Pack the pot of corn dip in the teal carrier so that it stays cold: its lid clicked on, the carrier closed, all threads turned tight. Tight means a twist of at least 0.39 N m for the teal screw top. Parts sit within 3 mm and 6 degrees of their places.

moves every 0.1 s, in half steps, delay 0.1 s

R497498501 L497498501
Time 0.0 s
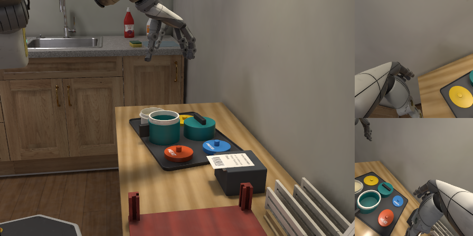C521 R496552508500600500591500541104t509490633i525612635m507613635r489613631e409456455 L498564623500600500409500458104t509510633i525388635m506387635r489387631e415480668

R496504500 L497504501
R496516500e505522499 L497516501e503522499
R496534502e505540499 L496534502e503540499
R496548502e509554496 L496548502e503552499
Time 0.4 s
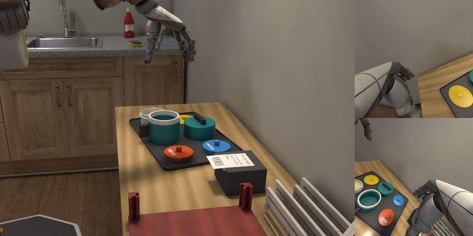C521 R496556508500600500591500541104t509490633i525612635m507613635r489613631e410460454 L498568623500600500409500458104t509510633i525388635m506387635r489387631e415484668

R496552502e510558490 L497550501e505552499
R497548501e509554492 L497548501e504550498
R496542500e505548499 L497542501e503548499
R496534500e501538505 L497534501e501544498
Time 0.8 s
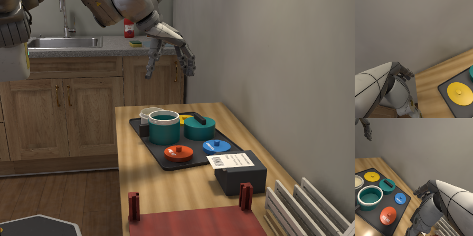C521 R496566508500600500591500541104t509490633i525612635m507613635r489613631e410471453 L498579623500600500409500458104t509510633i525388635m506387635r489387631e415494668

R495520501e498524515 L496522502e498536499
R496506502e500510512
Re504504505
hold
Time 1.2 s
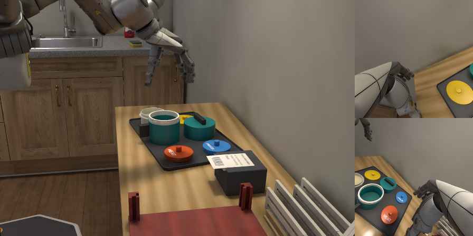C521 R496569509500600500591500542104t509490633i525612635m507613635r489613631e409473455 L498581623500600500409500458104t509510633i525388635m506387635r489387631e415498668

L497500498
hold
hold
Lr500507501
Lr499535497
